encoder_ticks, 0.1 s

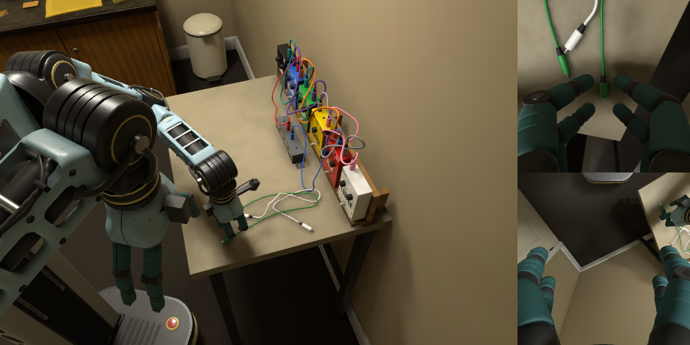R joints 123 21 -92 92 121 -98 -18, 411 -31 445, 0 0 -100, 0 100 0, 112, tips 19 -66 131, 19 66 131, -19 66 131, -19 -66 131. L joints 9 41 -30 115 -142 98 -8, 387 235 60, 3 2 -100, 69 -72 1, 19, tips 19 18 131, 19 -18 131, -19 -18 131, -19 19 131. Torso joints 757. Base. Camera 601 -224 888, -17 60 -78, 97 23 -4
3445,2289,998,3093,3424,929,1847,112,19,-66,131,19,66,131,-19,66,131,-19,-66,131,2153,2511,1711,3360,431,3167,1958,19,19,18,131,19,-18,131,-19,-18,131,-19,19,131,757,0,0,2048

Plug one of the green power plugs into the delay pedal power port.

3444,2289,997,3093,3424,929,1847,112,19,-66,131,19,66,131,-19,66,131,-19,-66,131,2156,2512,1694,3330,423,3140,1965,19,19,17,131,19,-18,131,-19,-18,131,-19,20,131,757,0,0,2048
